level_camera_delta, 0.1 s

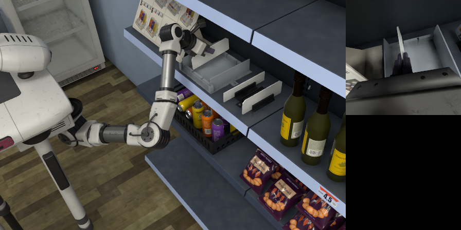R 63 814 1240, 62 65 43, 56 1 -83, 2. Base. Camera 1259, -7 68 73, 99 11 0

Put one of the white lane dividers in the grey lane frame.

R500504500500500500498 B500500500
